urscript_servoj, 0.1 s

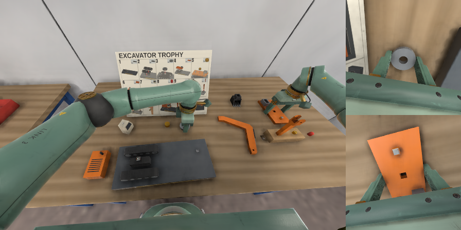R joints 72 55 -57 48 -140 104 135, 542 -567 13, 0 1 -100, 0 100 1, 80. L joints 86 -4 -90 72 108 -104 15, 480 -80 13, 0 0 -100, -100 7 0, 48. Torso joints 270. Base. Camera 171 -5 479, 63 -3 -78, -5 -100 0
servoj([1.2604, 0.9677, -0.9941, 0.8359, -2.4417, 1.8234, 2.3639]) # right
rq_move(70) # right
servoj([1.4944, -0.0655, -1.5786, 1.2532, 1.8932, -1.8081, 0.2564]) # left
rq_move(143) # left
set_torso([0.270])
set_base([0.000, 0.000, 0.0000])

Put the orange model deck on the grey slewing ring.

servoj([1.2735, 0.9837, -1.0006, 0.8655, -2.4464, 1.8490, 2.3675]) # right
rq_move(94) # right
servoj([1.5135, -0.0577, -1.5743, 1.2741, 1.9165, -1.8235, 0.2744]) # left
rq_move(166) # left
set_base([0.000, 0.000, -0.0004])
